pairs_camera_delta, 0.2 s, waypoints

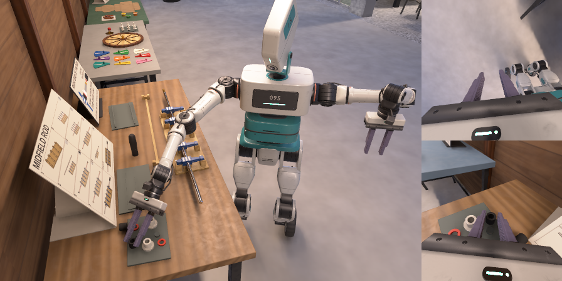R -281 359 1151, -36 90 -25, -89 -26 37, 33. L 659 40 1303, 2 81 59, -98 -10 17, 44. Base. Camera 994, -2 -81 -59

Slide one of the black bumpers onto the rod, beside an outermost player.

R: position x=+0 y=+1 z=+1 | L: position x=+0 y=+0 z=+0 | base forward=+0 left=+0 turn_left=+0.0
